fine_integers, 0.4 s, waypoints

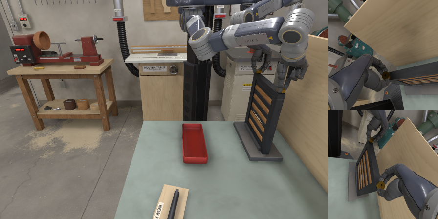R 577 -174 313, 0 1 -100, -35 94 1, 18, tips 15 27 124, 24 61 125, 6 61 125, -10 41 57, -22 41 51. L 390 -54 312, 0 1 -100, -24 -97 0, 18, tips 15 -27 124, 24 -61 126, 7 -59 125, -10 -43 56, -22 -41 51. Base. Camera 945 -837 578, -78 42 -47, 48 87 -3
57727,-17432,31344,5553,-30920,-196,1849,1487,2735,12422,2418,6077,12496,554,6091,12536,-992,4117,5694,-2162,4105,5138,39016,-5357,31215,-31133,3827,76,1800,1539,-2710,12410,2359,-6128,12584,659,-5891,12520,-999,-4312,5579,-2177,-4133,5107,0,0,0

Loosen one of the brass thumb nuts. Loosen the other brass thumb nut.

57762,-17458,31267,2884,-31280,-152,2014,1495,2554,12429,2438,6257,12500,554,6271,12535,-1000,4139,5677,-2078,4025,5184,39355,-5408,31160,-30793,6465,31,1952,1551,-2535,12414,2355,-6311,12595,667,-6045,12522,-1012,-4342,5555,-2110,-4046,5183,5,4,2
